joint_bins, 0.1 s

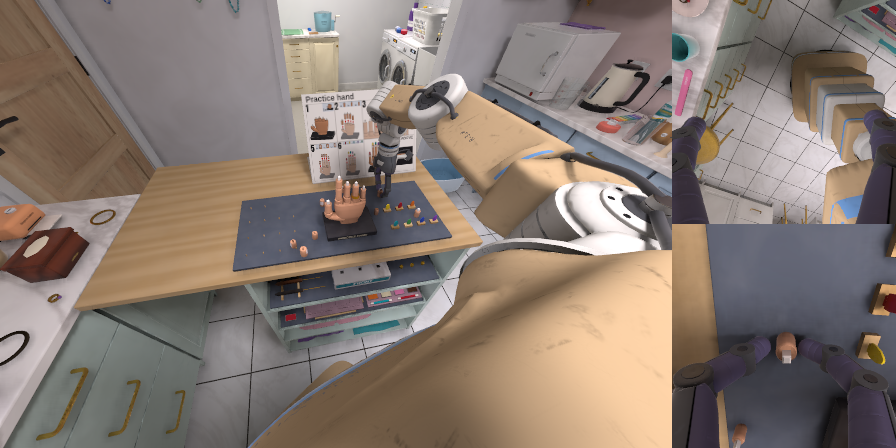R joints 95 40 -136 33 -65 37 -62, 444 -566 34, -1 0 -100, -89 46 1, 22, tips 0 -19 146, 0 20 146. L joints 159 36 -124 113 -84 52 -117, 305 298 336, 0 0 -100, 0 -100 0, 126, tips 0 75 146, 0 -74 147. Torso joints 519. Base. Head -40 48. Camera 81 -52 537, 51 -43 -74, -65 -76 0

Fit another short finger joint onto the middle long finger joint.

127 127 127 127 129 129 128 31 128 129 128 128 127 128 128 128 128 128 128 128 128 255 128 128 128 128 128 128 128 128 128 128 128 128
